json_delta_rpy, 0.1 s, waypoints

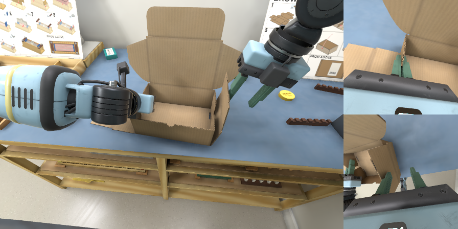R 490 -144 1018, 4 22 -97, -12 -97 -22, 50. L 562 126 921, 76 -9 -65, -12 -99 1, 3. Base. Camera 204 6 1267, 66 5 -75, 8 -100 0

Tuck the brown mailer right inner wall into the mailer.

{"right": {"position": {"x": 7.3, "y": 20.5, "z": -7.8}, "rotation": {"roll": -4.1, "pitch": -4.9, "yaw": -0.7}, "grip": 0.46}, "left": {"position": {"x": 0.5, "y": 1.8, "z": -9.1}, "rotation": {"roll": 0.0, "pitch": -0.8, "yaw": 0.0}, "grip": 0.05}, "base": {"forward": 0.0, "left": 0.4, "turn_left": 0.0}}
